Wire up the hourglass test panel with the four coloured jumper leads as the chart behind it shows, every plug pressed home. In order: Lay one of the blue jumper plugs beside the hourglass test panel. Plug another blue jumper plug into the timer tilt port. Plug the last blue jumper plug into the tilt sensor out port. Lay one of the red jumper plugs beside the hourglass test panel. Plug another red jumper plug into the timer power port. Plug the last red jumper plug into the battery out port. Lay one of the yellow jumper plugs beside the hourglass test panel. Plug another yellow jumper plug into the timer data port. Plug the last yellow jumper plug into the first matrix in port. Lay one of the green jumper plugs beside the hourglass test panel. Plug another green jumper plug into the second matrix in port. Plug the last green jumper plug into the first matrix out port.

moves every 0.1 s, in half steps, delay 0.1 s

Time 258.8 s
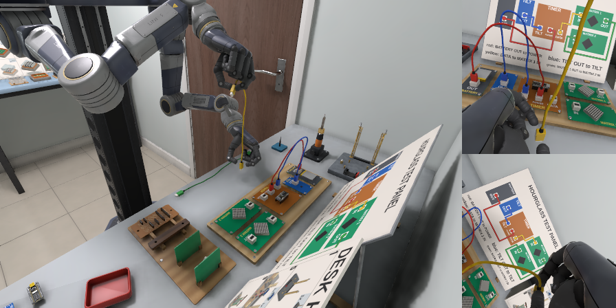C532 R501542389497590456589483459000t518535606i519554609m507545563r490543556l478542551e428534373 L507607406474568432407500536015t518474607i517432608m506457571r490459562l479460556e438591500

L507488515r500500502
L511484521511506494500m500500501r500500502
L511482521524514488500r500500502l500500502
L512478519532518484500r500500502
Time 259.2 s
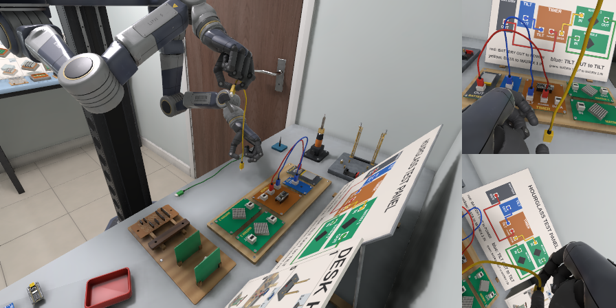C532 R501542389497590456589483459000t518535606i519554609m507545563r490543556l478542551e428534373 L510605410474573437408501539015t517474606i517431608m506457574r490459564l478460558e438591499

L514478520534518483500
L514478520532518482500
L512480519532518484500
L506486513521512489500
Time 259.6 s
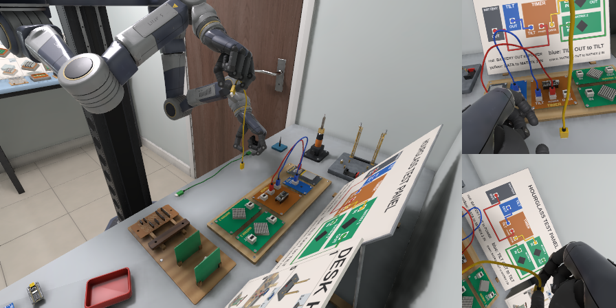C532 R501542389497590456589483459000t518535606i519554609m507545563r490543556l478542551e428534373 L513601415477589460414501552015t517474606i517431608m506457574r490459566l478460559e444591490

hold
hold
hold
hold
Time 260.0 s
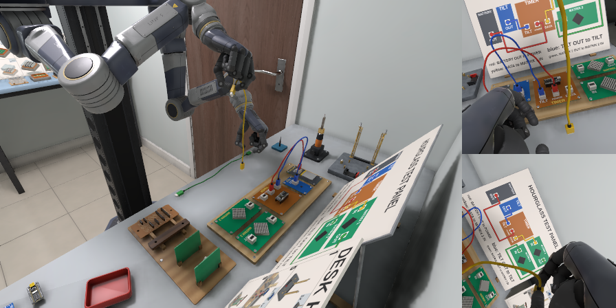C532 R501542389497590456589483459000t518535606i519554609m507545563r490543556l478542551e428534373 L514600416479592467416500555015t517474606i517431608m506457574r490459566l478460559e447590487

hold
L496500499
hold
hold
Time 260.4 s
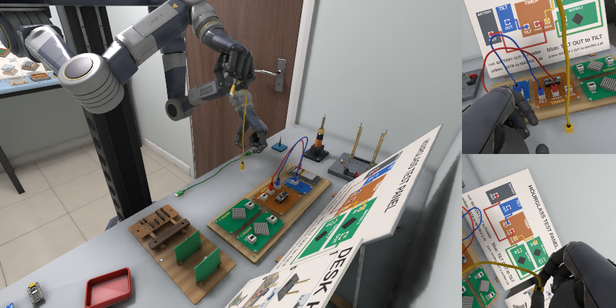C532 R501542389497590456589483459000t518535606i519554609m507545563r490543556l478542551e428534373 L514600416479592467416500555015t517474606i517431608m506457574r490459566l478460559e447590487

Rt503519489i505481484
hold
L498500499i500501500
L497506490496506500500t500499500
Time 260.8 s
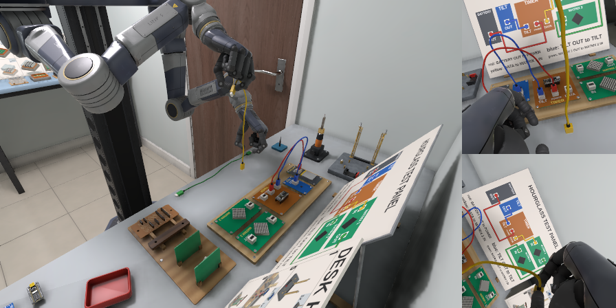C532 R501542389497590456589483459000t518535606i519554609m507545563r490543556l478542551e428534373 L513600416479592467416500555015t517474606i517431608m506457574r490459566l478460559e447590487

L493516480491512501500
L490522475489514500500
L488522474487514499500
L491516479487516499500
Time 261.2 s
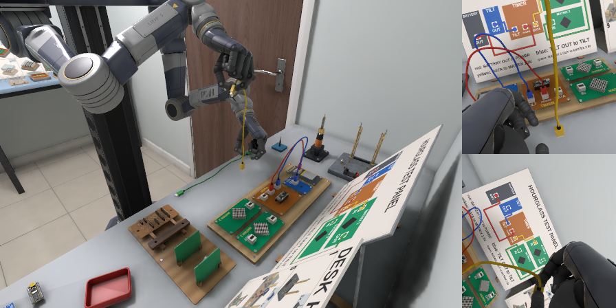C532 R501542389497590456589483459000t518535606i519554609m507545563r490543556l478542551e428534373 L512604411475590463421504562014t517473606i517432608m506457574r490459566l478460559e446590488

L491510484487516499500
L487508482
L483510478497502501500
L483506483
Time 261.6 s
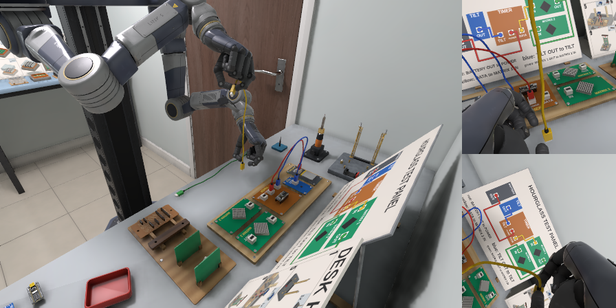C532 R501542389497590456589483459000t518535606i519554609m507545563r490543556l478542551e428534373 L510607407472587459427508568014t517473606i517432608m506457574r490459566l478460559e446590488

hold
hold
hold
hold
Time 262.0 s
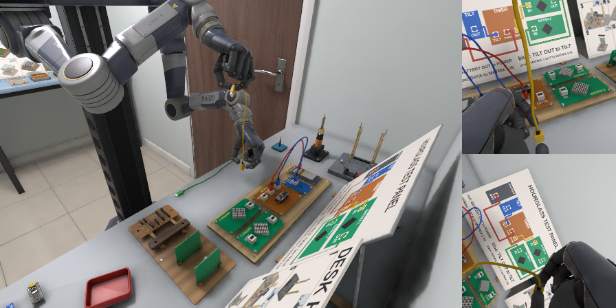C532 R501542389497590456589483459000t518535606i519554609m507545563r490543556l478542551e428534373 L508607405471587459427508568014t517473606i517432608m506457574r490459566l478460559e446590488

hold
hold
L499498502
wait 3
L494500498501498498500t500496500i500506500
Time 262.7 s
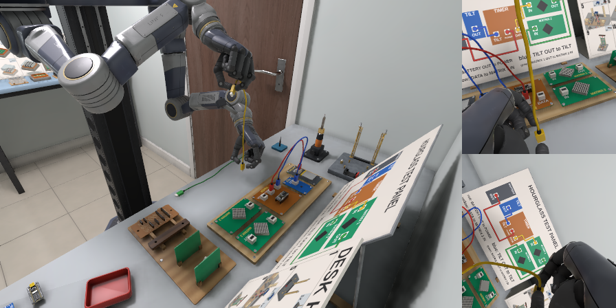C532 R501542389497590456589483459000t518535606i519554609m507545563r490543556l478542551e428534373 L509607405471587459427508568014t517473606i517432608m506457574r490459566l478460559e446590488

L491500495500496500500
Li501506500
Lt500498500i501506500
Lt500498500i501506500
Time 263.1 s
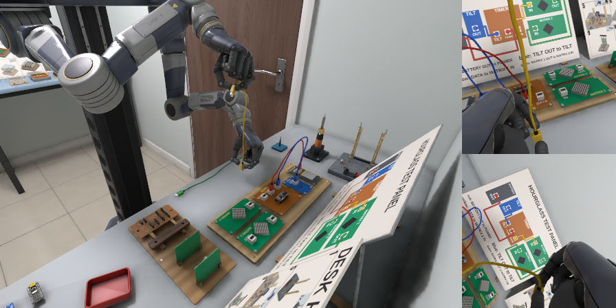C532 R501542389497590456589483459000t518535606i519554609m507545563r490543556l478542551e428534373 L508607405472587459426508567008t517470606i518438608m506457574r490459566l478460559e445590489

Lt500498500i500506500
Lt500497500i500506500
Lt500497500i500506499
Lt501496500i501505499
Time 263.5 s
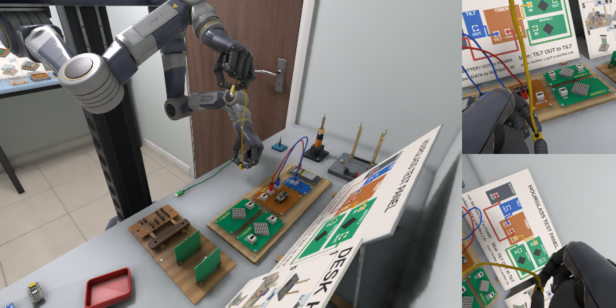C532 R501542389497590456589483459000t518535606i519554609m507545563r490543556l478542551e428534373 L508607405472587459426508567002t517467607i518444609m506457574r490459566l478460559e445590489

Lt501498498i501504497
Lt501490494i502510493m500500498r500500498l501500498
R497504497503502499500 L499498497t502483489i504516487m500500497r500500497
R489536472515504495500e470530478 L503488486501496498500t502481489i503517487m500500497l501499497
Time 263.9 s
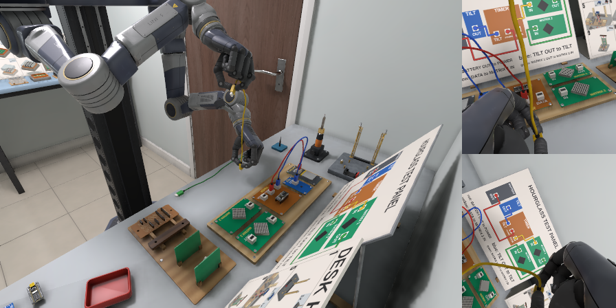C532 R501542389497590456589483459000t518535606i519554609m507545563r490543556l478542551e428534373 L508607405472587459426508567000t518466606i520447608m506457574r490459565l478460559e445590489

R479570447528508489500e438564461 L509476471501494498500t503480488i503519486m500500497r500500497
R474584434534510485500e422580464 L519472445500494500500m500500497r500500497l500500498
R472586432534510485500 L526474426502494501500m500500497l500500498e533484429
R474586434532510484500 L529480419503494499500m500500497r500500497l500500498
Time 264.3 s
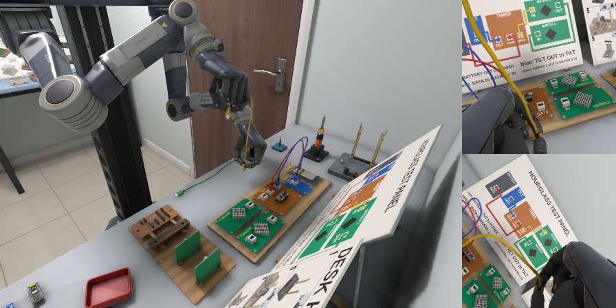C532 R498555380501596473586485451000t518535606i519554609m507545563r490543556l478542551e417546367 L511604398474587458424508564000t517465606i519447609m507457570r490459562l479460556e449590483

R475584437532510484500 L529488419500494500500
R477584438534510485500 L531492420500494500500m500500497r500499497l500499498
R477586438533510487500 L531496418501494498500
R475586437531510486500e430550520 L531504418501494498500m500500497r500499498l500499498
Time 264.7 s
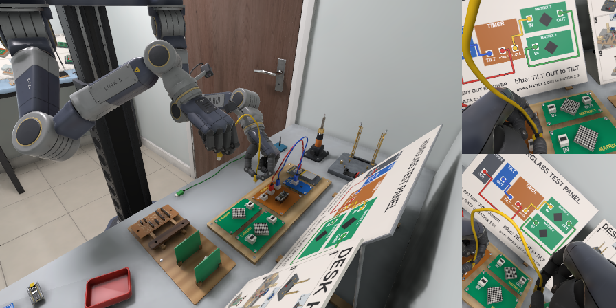C532 R494575366511599498580490441000t518535607i519554609m507545563r490543556l478542551e398563367 L518601379475587458421506561000t517465606i519447609m507457567r490459559l479459553e457584468

R477584438532510484500 L529508423501492498500
R479568449534510485500 L520506448500492500500
R484548464531510486500 L511508472500494500500t503479487i504520484m500499499r499499499l500500499
R492524482518506492500 L510520478
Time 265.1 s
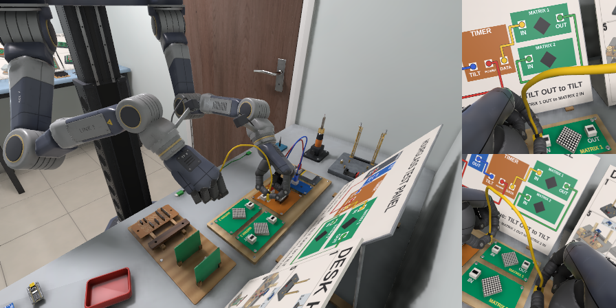C532 R489593353523595522575498434000t518535607i519554609m507545563r490543556l478542551e385573372 L524602363477588458418506557000t517465606i519447609m507457564r490458557l478458552e463576456

L512528475
R499500502 L508520484
hold
L499498504
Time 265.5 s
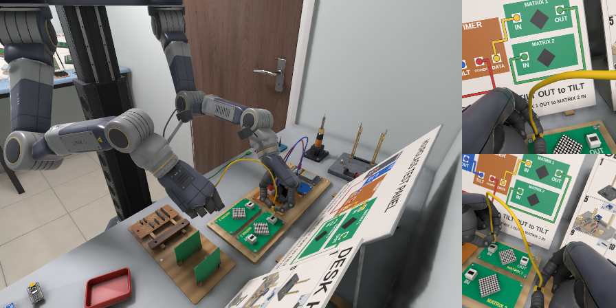C532 R489596351527592529573500432000t518535607i519554609m507545563r490543556l478542551e383574373 L526607358477588458417506556000t517465607i519447609m507456563r490458556l478458551e465573453

hold
hold
hold
R501498503
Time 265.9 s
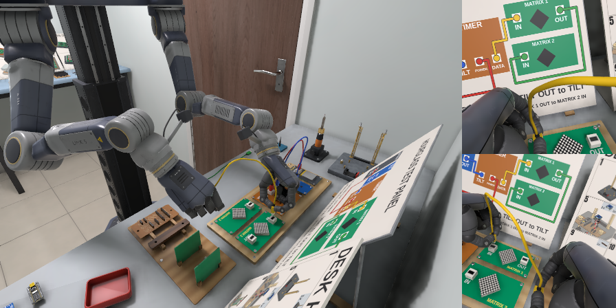C532 R488596351526592529573500432000t518535607i519554609m507545563r490543556l478542551e383574373 L526607358478588457417506556000t517465607i519447609m507456563r490458556l478458551e465573453

hold
hold
R499500504
hold
hold
